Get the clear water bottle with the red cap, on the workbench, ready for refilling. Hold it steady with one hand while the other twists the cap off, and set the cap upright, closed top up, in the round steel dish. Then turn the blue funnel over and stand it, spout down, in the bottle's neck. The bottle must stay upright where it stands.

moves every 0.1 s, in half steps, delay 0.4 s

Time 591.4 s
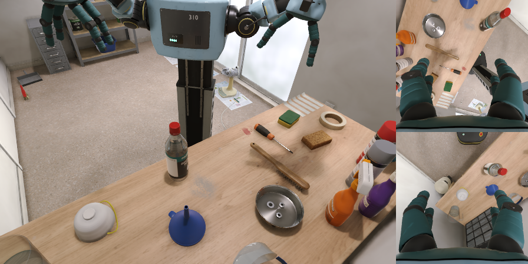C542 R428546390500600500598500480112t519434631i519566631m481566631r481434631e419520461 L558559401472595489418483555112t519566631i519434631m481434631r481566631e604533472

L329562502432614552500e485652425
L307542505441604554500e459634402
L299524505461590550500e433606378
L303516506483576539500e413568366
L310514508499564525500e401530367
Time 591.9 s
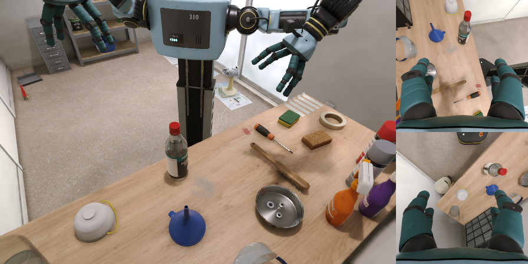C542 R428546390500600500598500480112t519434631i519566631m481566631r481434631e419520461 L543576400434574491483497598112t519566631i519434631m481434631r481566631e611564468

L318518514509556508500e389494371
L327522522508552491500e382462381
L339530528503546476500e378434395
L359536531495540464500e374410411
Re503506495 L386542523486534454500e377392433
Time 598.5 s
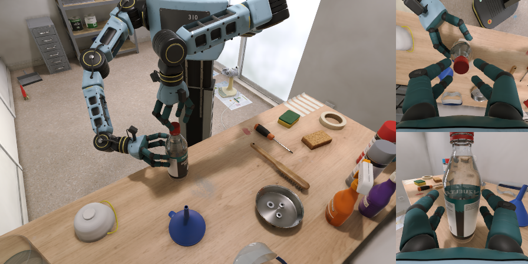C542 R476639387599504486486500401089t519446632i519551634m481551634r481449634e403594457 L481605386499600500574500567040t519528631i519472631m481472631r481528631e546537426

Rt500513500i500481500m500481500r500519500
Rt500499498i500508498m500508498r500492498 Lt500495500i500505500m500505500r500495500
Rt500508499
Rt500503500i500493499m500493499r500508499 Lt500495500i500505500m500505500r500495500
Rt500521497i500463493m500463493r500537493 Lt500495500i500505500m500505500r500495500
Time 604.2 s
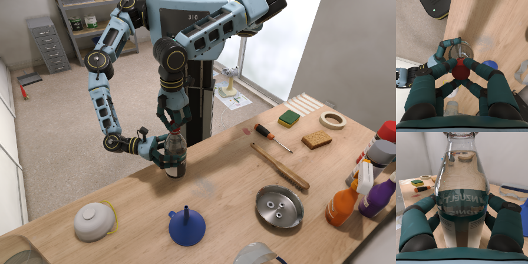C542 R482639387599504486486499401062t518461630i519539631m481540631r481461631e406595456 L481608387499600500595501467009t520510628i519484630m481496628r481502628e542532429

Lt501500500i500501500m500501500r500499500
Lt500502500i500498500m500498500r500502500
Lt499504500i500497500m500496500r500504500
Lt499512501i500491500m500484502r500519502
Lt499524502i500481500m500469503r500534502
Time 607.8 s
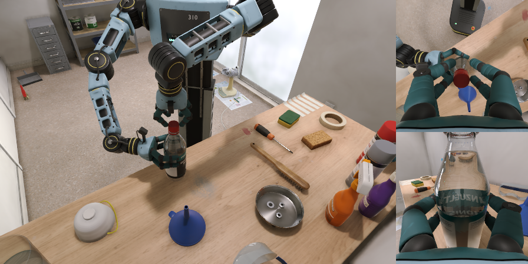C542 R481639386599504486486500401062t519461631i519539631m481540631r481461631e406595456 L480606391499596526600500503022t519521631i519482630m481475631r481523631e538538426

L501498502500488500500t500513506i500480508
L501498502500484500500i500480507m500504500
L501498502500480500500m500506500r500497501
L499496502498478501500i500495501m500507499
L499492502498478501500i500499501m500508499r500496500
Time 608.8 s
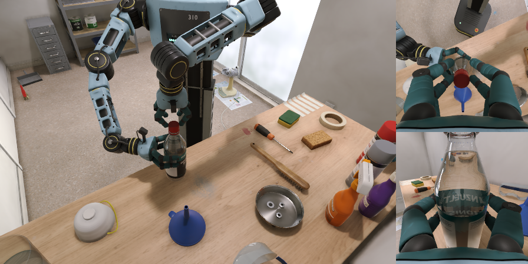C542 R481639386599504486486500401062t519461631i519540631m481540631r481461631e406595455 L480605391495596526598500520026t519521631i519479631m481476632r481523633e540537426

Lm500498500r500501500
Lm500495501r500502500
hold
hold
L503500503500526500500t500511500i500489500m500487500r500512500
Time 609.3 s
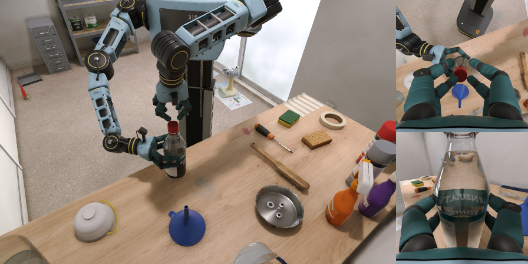C542 R481639386599504486486500401062t519461631i519539631m481540631r481461631e406595456 L479600391494597525597500524024t519520631i519480631m481484630r481518631e540535427

L507500502500558500500
L511502501500596500500m500490500
L515502500498622501500
L516506499500638500500
L517506495500644500500
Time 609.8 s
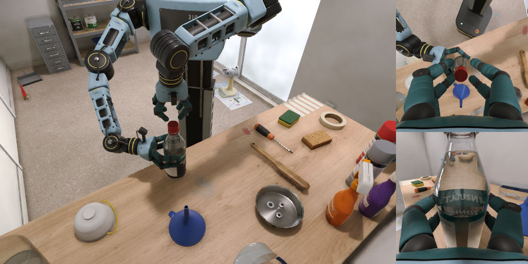C542 R481639386599504486486500401062t519461631i519539631m481540631r481461631e406595456 L480600391497596526599500512039t519528631i519473631m481473631r481527631e539536427

L515510493500640500500
L512514492500628500500e487500504
L508520493498604501500
L507524496498576499500
L503524497498546501500
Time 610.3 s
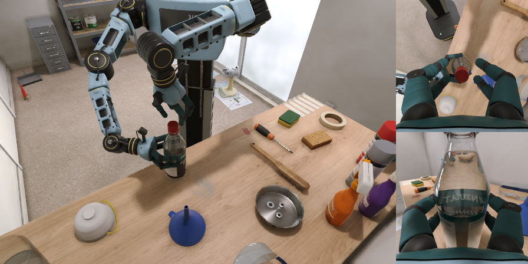C542 R481639386599504486486500401062t519461631i519539631m481540631r481461631e406595456 L483601390518597519570501428046t519531631i519469631m481469631r481531631e533539427

L504520499t500494500i500506500m500506500r500494500
L502514501t500488500i500512500m500512500r500488500
Lt500488500i500512500m500512500r500488500
Lt500495500i500506500m500505500r500494500
Lt500492497i500513495m500514495r500485495
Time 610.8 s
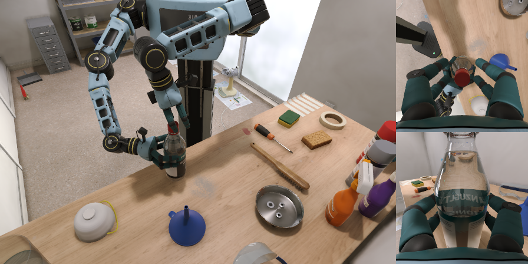C542 R481639386599504486486500401062t519461631i519539631m481540631r481461631e406595456 L484606388525597507524500403041t519528631i519471631m481472631r481529631e533539427

Lt500481490i500530484m500533483r500466483
Lt500470482i500543468m500547467r500452466
Lt500475483i500536470m500549462r500450462
Lt500484490i500524481m500547466r500452466
Lt500490494i500516489m500541475r500459475
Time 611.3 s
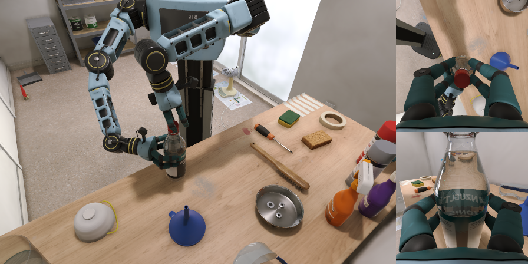C542 R481639386599504486486500401062t519461631i519539631m481540631r481461631e406595456 L484607388525597506524500403000t519508626i519496624m481479631r481522631e533539426

Lt500495497i500509494m500534482r500466482
L501498504500500500500t500501500i500500499m500526488r500474488
Lt500507503i500492504m500517494r500483494
Lt500513505i500483506m500507498r500493498
Lt500514505i500481507m500502499r500497499
Lt500496498i500505498m500523491r500476491
Lt500476487i500531480m500541475r500457475
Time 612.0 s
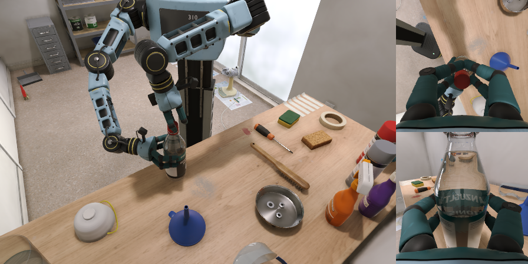C542 R481639386599503486486500401062t519461631i519539631m481540631r481461631e406595456 L484607388525597506524500403000t519510626i519496623m481479631r481523631e533539426

Lt499468480i500542467m500549463r500449462
Lt499479486i500530475
Lt500488493i500518487m500544471r500455470
Lt500493497i500510493m500537478r500462478
Lt500499500i500503498m500530485r500469485
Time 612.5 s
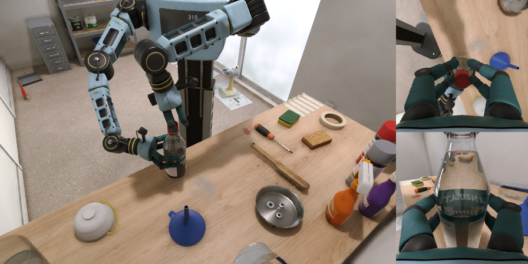C542 R481639386599503486486500401062t519461631i519539631m481540631r481461631e406595456 L484607388525597507524500403000t519508624i519498622m481479630r481522631e533539426

Lt500505503i500494503m500521492r500478492
Lt500511504i500486506m500512496r500488496
Lt500515505i500479507m500502499r500497499
Lt500498499i500502499m500523491r500476490
Lt500479489i500527482m500541475r500458475
Lt500469481i500540468m500549462r500450462
Lt500479487i500530477m500548463
Lt500488494i500517489m500543471r500456471
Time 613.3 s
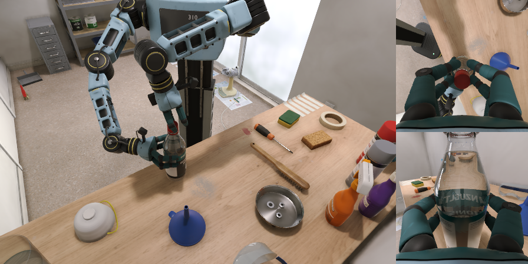C542 R481639386599503486486500401062t519461631i519539631m481540631r481461631e406595456 L484607388525597506524500403020t518520629i519484627m481478631r481523631e533539426

Lt500494497i500509496m500537479r500462479
Lt500499500i500501500m500529486r500470486
Lt500505503i500494504m500521492r500478492
Lt500511504i500485506m500511496r500488496
Lt500515506i500478508m500502500r500497500
Ri500465491m500465492r500534492 Lt500498499i500501499m500523491r500476491
Lt500479488i500527482m500541475r500458475
Lt500469480i500541468m500549462r500450462
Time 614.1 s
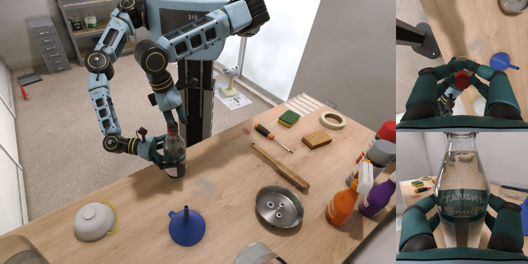C542 R481639386599503486486500401062t519461631i519539631m481540631r481461631e406595456 L484607388525597507524500403000t518511626i519496623m481479630r481522631e533539426

Lt500478486i500530476
Lt500488494i500517489m500543471r500456470
Lt501494498i500509496m500537479r500462479
Lt500500501i500501500m500529486r500470486
Lt500505503i500494504m500521492r500478492
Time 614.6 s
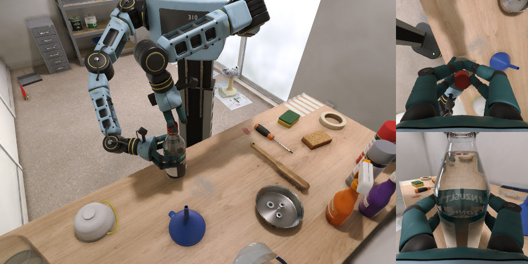C542 R481639386599503486486500401062t519461631i519539631m481540631r481461631e406595456 L484607388525597507524500403000t518508624i519498621m481479630r481521630e533539426

Lt500511504i500486506m500511496r500488496
Lt500515505i500479507m500502499r500498499
Lt500498499i500501499m500523491r500477491
Lt500479489i500527482m500541475r500458475
Lt500469481i500540469m500549463r500450463
Lt500478487i500530477
Lt500488494i500516490m500543471r500456471
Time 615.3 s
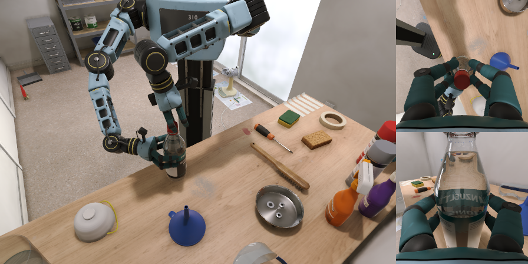C542 R481639386599503486486500401062t519461631i519539631m481540631r481461631e406595456 L484607388525597507524500403014t518517628i519487626m481479630r481522631e533539426

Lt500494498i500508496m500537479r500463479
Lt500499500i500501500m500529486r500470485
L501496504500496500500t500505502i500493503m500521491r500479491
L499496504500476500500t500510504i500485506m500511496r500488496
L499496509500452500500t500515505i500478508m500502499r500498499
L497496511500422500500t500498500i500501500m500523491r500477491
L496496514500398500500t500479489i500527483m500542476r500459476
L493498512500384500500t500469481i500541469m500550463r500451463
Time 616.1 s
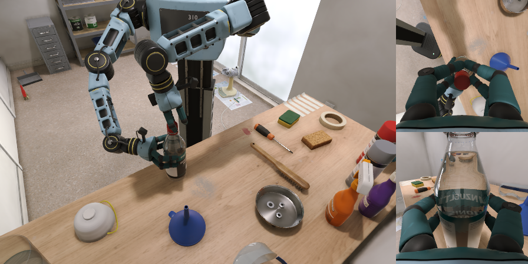C542 R481639386599503486486500401062t519461631i519539631m481540631r481461631e406595456 L484607388525596508530500405009t518515628i519490625m481478630r481522631e533539426

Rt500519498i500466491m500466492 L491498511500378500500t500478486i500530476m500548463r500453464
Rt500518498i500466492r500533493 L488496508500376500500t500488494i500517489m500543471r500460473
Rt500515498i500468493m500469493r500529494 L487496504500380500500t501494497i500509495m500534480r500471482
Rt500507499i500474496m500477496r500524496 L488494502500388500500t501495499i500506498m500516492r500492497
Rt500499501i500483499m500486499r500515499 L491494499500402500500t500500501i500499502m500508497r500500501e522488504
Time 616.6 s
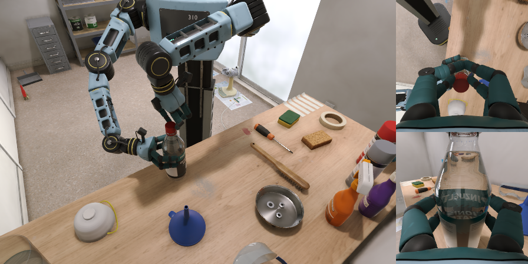C542 R481639386599503486486502401061t519463631i519541631m481540631r481462631e407595455 L483607391516596521581500441000t518508624i519499620m481483630r481514628e534540426

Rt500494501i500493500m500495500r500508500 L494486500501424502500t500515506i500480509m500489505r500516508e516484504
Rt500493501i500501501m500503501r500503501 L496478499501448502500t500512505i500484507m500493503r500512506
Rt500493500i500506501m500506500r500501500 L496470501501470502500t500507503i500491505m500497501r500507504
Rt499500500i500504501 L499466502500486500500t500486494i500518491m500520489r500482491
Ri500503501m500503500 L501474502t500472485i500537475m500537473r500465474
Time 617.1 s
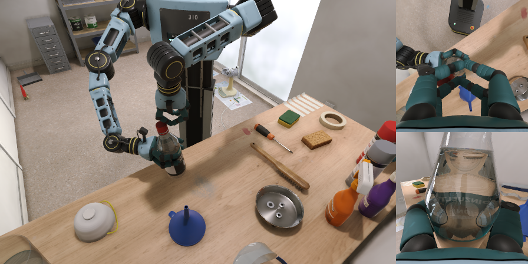C542 R482639387599503486486501401052t519464631i519532630m481532631r481462631e406595455 L480605391496597526599500515009t518515629i519490626m481490628r481508626e539538426

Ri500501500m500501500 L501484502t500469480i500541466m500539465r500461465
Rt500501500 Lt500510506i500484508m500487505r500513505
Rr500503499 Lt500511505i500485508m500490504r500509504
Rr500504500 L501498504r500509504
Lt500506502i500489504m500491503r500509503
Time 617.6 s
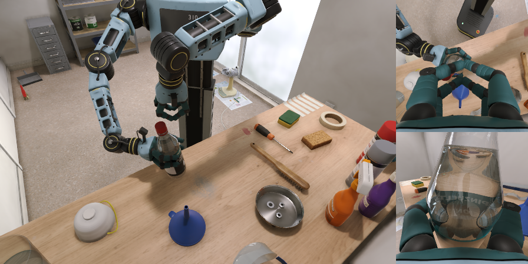C542 R482639387599504486486500401059t518463631i519538631m481537631r481461631e406595456 L479600391493597525597500524000t519508625i519499622m481495626r481505625e540535427

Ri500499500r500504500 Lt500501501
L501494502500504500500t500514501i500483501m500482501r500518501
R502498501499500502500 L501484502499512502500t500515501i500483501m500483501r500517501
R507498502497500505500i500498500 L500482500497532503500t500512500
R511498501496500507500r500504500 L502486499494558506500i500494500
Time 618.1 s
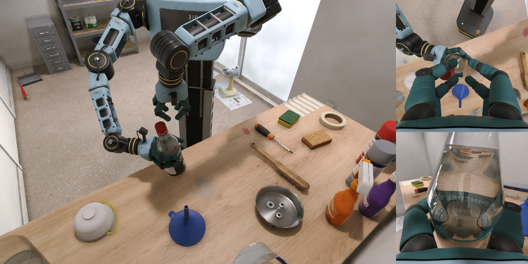C542 R482639387599504486486500401059t518463631i519538631m481537631r481462631e406595456 L479600391494597525597500524020t519519631i519483630m481484630r481516630e540535427

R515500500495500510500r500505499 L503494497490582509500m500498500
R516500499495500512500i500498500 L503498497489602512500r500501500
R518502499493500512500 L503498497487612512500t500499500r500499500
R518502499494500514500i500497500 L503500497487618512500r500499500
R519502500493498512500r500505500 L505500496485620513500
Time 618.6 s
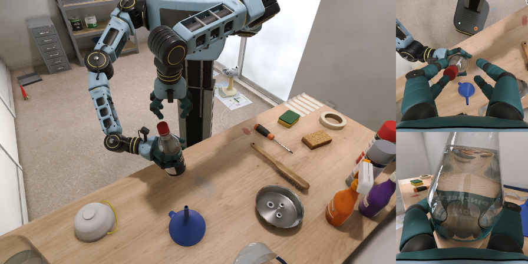C542 R483640386599507485486498401059t518463631i519538631m481537631r481462631e406594455 L479598390498597523599504490049t519533631i519467631m481467631r481533631e539536427

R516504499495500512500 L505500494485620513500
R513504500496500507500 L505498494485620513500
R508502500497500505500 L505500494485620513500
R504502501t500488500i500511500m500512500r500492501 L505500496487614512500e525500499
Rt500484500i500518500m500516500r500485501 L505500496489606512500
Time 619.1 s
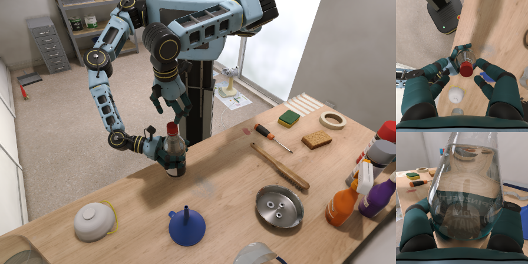C542 R487641386598515485486494401058t518463631i519537631m481537631r481462631e407592454 L480598389504599513559508419048t519532631i519467631m481467631r481532631e540537427

Ri500520499m500514500r500483500 L505498496490588509500
Ri500511499r500486499 L504498499492566509500
R495496506501500498500t500497500i500502500r500494500 L504498501495544506500
R485490507504500493500t501498499r500499500
R473486508504500486500r500502500
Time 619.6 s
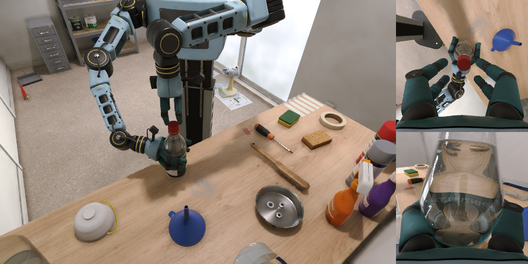C542 R487641385598516485486493401086t518449632i519551631m481550631r481451632e407592453 L481598387502600503493503400048t519532631i519467631m481467631r481532631e545537426

R467484508505500484500 L501500502
R467484508505500482500t500501500
R471484507505500484500
R477488507504500486500
hold
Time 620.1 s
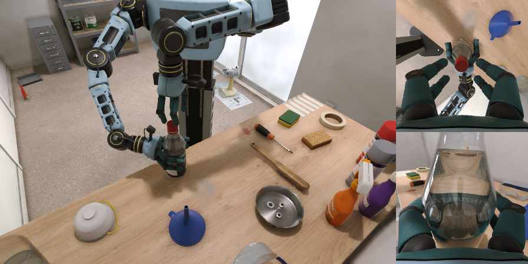C542 R483639386598510485486496401092t519445631i519554631m481553631r481446631e405593455 L481598387500600501474500404048t519532631i519467631m481467631r481532631e547537426

hold
R499498502
hold
hold
R499498504t500506500i500496500m500495500r500505500 L499502504498516501500m500501500
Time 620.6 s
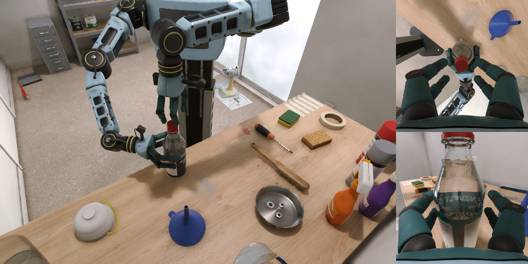C542 R480637387599503485485499401091t519446631i519554631m481553631r481447631e404594456 L481598387500600501474501404048t519532631i519467631m481467631r481532631e547537426

L499508504498534501500t500494499i500508499m500509499r500491499
R498498507i500496500m500496500 L497514505498558501500t500498500i500503500m500502500r500498500
Rt500503500i500496500m500496500r500504500 L495518506500572500500t500492498i500512498m500512497r500488497
R498498507502500501500t499500500i500498500m500499500r500501500 L494520506500580500500t500501500i500499500m500498500r500502500
L494520506498578501500t500501500m500498500r500502500
R497498505t500499500 L495524506498564501500t500503501i500496501r500505501
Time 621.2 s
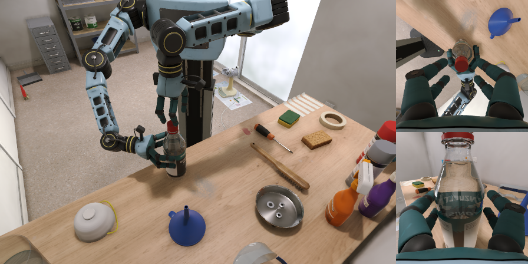C542 R479637387599503485486499401083t519451631i519551631m481549631r481450631e404594456 L481599387500600500464500407043t519529631i519470631m481471631r481529631e547538426

R497498505 L497528505498546501500
R497496505 L499532504500526500500
R497496505t500507500i500495500m500494500r500506500 L501532502t500495500i500504500m500504500r500496500
Rt500503500i500497500m500497500r500503500 L501524502i500505500
Rt500509500i500487500m500487500r500513500 Lt500495500m500504500r500496500
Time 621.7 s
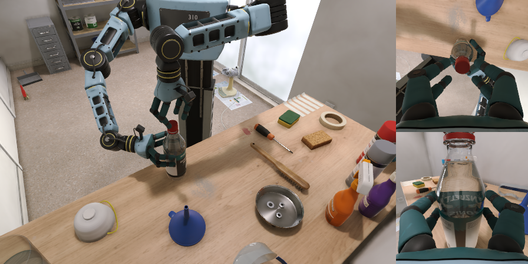C542 R479637387599504486485501401080t518452631i519549631m481548631r481452631e403594456 L479604388500600500421500439042t519529631i519471631m481471631r481528631e547542424

Rt500500501i500495500m500495500r500505500 Lt500495500i500505500m500504500r500496500
Ri500496500m500501500r500499500 Lt500495500i500505500m500504500r500496500
Rt500508500i500491500m500489500r500511500 Lt500495500m500504500r500496500
Rt500518498i500479497m500477497r500524497 Lt500495500i500505500m500504500r500496500
Rt500524496i500469494m500467494r500535494 Lt500495500i500504500m500504500r500496500
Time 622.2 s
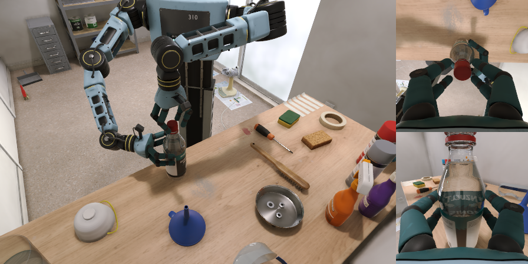C542 R479637388599504485485501401070t519456631i519543631m481543631r481456631e402593457 L479608388500600500418500443032t519524631i519475631m481475631r481525631e547544424

Ri500469494r500533494 Lt500495500i500504500m500504500r500496500
Rt500521497m500467493 Lt500495500i500504500m500504500r500496500
Ri500469494 Lt500495500i500504500m500504500r500501500
Lt500501500i500504500m500504500
Lt500501500i500504500m500499500
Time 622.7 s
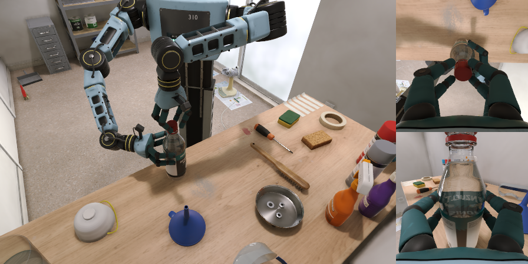C542 R479637388599504486486501401066t519459631i519541631m481542631r481458631e402593457 L479608388500600500418500443018t519516631i519482631m481480631r481520631e547544424

Li500504500m500499500
Li500504500
Li500504500
Li500505500
Lt500495498i500505498m500505498r500495498
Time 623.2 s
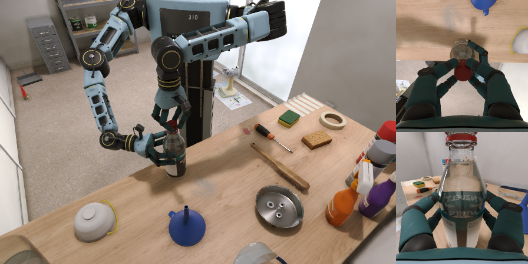C542 R479637388599504486486500401066t519459631i519541631m481542631r481458631e402593457 L479608387500600500418500443011t519515631i519488631m481483631r481520631e547544424

Lt500490496i500512494m500513495r500486495
Lt500486494i500518490m500520492r500479492
L501498504
Li500515492
hold
hold
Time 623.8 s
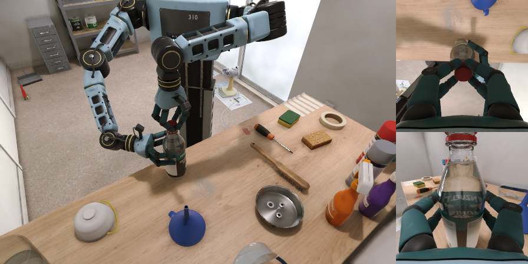C542 R479637388599504486486500401066t519459631i519541631m481541631r481458631e402593457 L479608387500600500418500443000t519510630i519494629m481487630r481517630e547544424

hold
hold
L501496502
L501494502
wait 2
L501494504498474501500e495490504
Re510496491 L501494504498442501500
L501494504500406500500
L501494504500380500500t499489494i500517490m500519490r500479491
L501494502500364500500t499487494i500519489m500522489r500477490
L501494504500356500500t499486493i500522486m500525487r500474488
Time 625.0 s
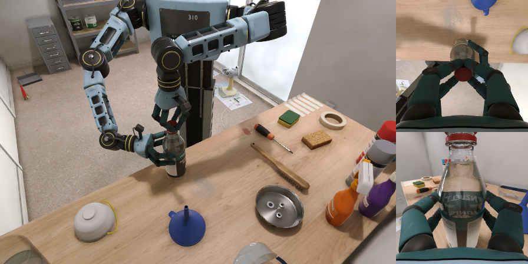C542 R479637388599504486486500401066t519459631i519541631m481542631r481458631e402593457 L479608387500600500425500434000t519510630i519494629m481487630r481517630e547543424

L501498504502354499500m500524487
L501500502502354499500r500475488
L502500501502354499500e481480508
L502498501499354498500
L502498501499354498500
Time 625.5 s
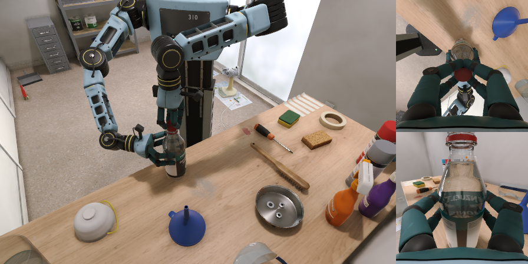C542 R479637388599504486486500401066t519459631i519541631m481542631r481458631e402592456 L479608388500600499497499400000t519508628i519496628m481487630r481516630e546540425

L502498501499354498500
L502498501500354500500
L502498501500362500500
L502498501500400500500
L502498501500444500500i500519488r500476488
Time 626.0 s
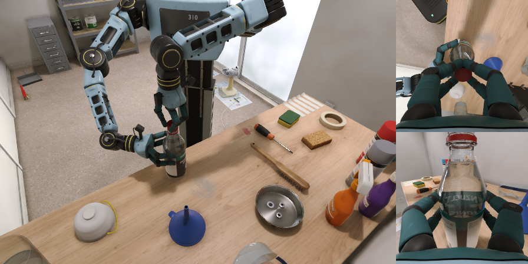C542 R479637387599504486486501401066t519459631i519541631m481542631r481459631e402592456 L479608388501600500589499454000t519507628i519496628m481487630r481516630e543535427

Lt499497498i500509494m500515493r500485493
Lt499513502i500488501m500496499r500502499
L502500501500498500500t499524503i500473503m500482501r500515501
Lt499526503i500470503m500480501r500517501
Lt500517501i500472501m500480501r500516501
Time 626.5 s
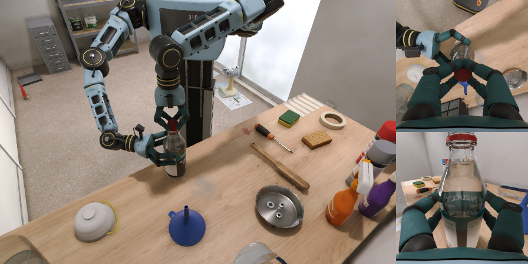C542 R479637387599504486486501401066t519459631i519541631m481542631r481458631e402592456 L479607387500600500599500517000t519508628i519496628m481487630r481516630e541532429

Lt500506500i500488500m500491501r500508501
Li500497500m500498500r500502500
L502498506502502499500t500499500i500503500
L500496508511510501500m500502500
L502496514521518502500
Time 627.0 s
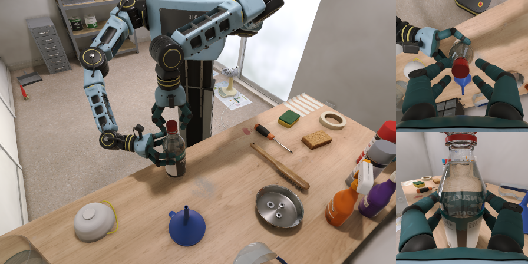C542 R479637388599504486486500401066t519459631i519541631m481542631r481458631e402592456 L479607387500600500598500518052t518534631i519466631m481466631r481532631e541532429

L501494518530526503500
L502496520537530503500
L501496518532526503500t500494499i500508499m500508499r500492499
L500496515526520503500t500499500i500501500m500501500r500499500
Lt500492499i500513498m500513498r500487498
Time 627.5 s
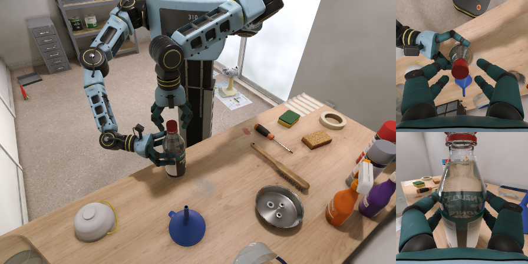C542 R479637388599504486486500401066t519459631i519541631m481542631r481458631e402592456 L480607389500600509599499510050t518533631i519467631m481467631r481533631e541535427

L500498508t500501500i500498500m500498500r500502500
hold
Lm500494501r500506501
Li500497501m500497501r500503501
hold
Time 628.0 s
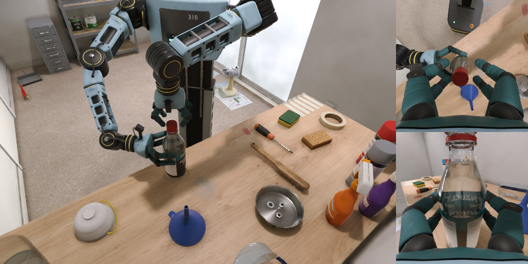C542 R479637388599504486486500401066t519459631i519541631m481542631r481458631e402592456 L479606391501597525600500497038t518528631i519474630m481473630r481526630e538540425

hold
hold
L502500501
hold
hold
L501500504
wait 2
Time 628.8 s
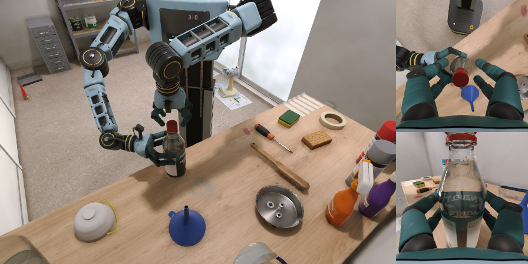C542 R479637388599504486486500401066t519459631i519541631m481542631r481458631e402592456 L480606392501597526600500497046t518531631i519469631m481468631r481531631e538540425

hold
L501500504500512500500
L501500504500524500500
L499500504500530500500
L499500504500526500500
L499500504500518500500
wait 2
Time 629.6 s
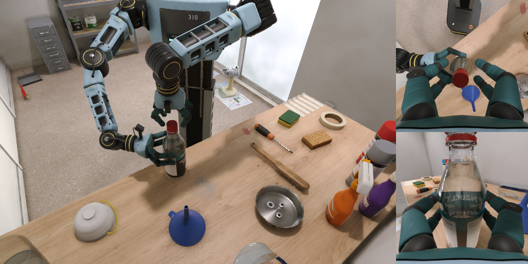C542 R479637388599504486486500401066t519459631i519541631m481542631r481458631e402592456 L480607392503597526599500490046t518531631i519469631m481468631r481531631e537541425

Lt500495501i500506500m500507500r500494500
Lt500489501i500512500m500513500r500488500
Lt500488501i500512500m500513500r500488500
Lt500498499i500504499m500504499r500497499
Lt500496498i500507497m500509497r500491497
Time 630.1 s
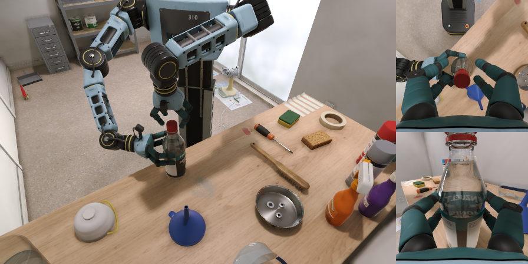C542 R479637388599504486486500401066t519459631i519541631m481542631r481458631e402592456 L480607392505597526598500480044t518530631i519470631m481469632r481530631e536541425

Lt500493496i500513495m500516494r500484494
Lt500489496i500517494m500521492r500479493
Li500513495r500480493
Lt500496499i500506498
Lt500499500m500519493
